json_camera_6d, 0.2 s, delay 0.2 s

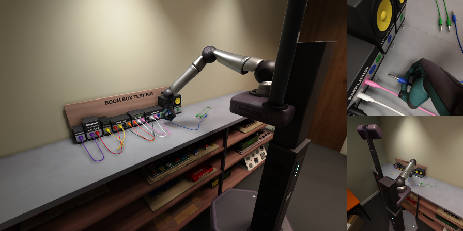R -66 34 1200, -53 78 34, 73 22 65, 2, tips 19 35 106, 18 57 108, 7 46 62, -10 44 55, -22 42 50. Base. Camera 515, -3 -92 -38
{"arm": {"position": [-0.066, 0.034, 1.200], "rotation": [-0.429, -0.591, 0.683, 0.731, 0.216, 0.647], "gripper": 0.002, "thumb": [0.019, 0.035, 0.106], "index": [0.018, 0.057, 0.108], "middle": [0.007, 0.046, 0.062], "ring": [-0.010, 0.044, 0.055], "little": [-0.022, 0.042, 0.050]}, "base": [0.000, 0.000, 0.000]}

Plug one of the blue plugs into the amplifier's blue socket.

{"arm": {"position": [-0.070, 0.032, 1.204], "rotation": [-0.429, -0.591, 0.683, 0.731, 0.217, 0.647], "gripper": 0.000, "thumb": [0.021, 0.048, 0.100], "index": [0.022, 0.044, 0.099], "middle": [0.007, 0.046, 0.062], "ring": [-0.010, 0.044, 0.055], "little": [-0.022, 0.042, 0.051]}, "base": [0.000, 0.000, 0.000]}
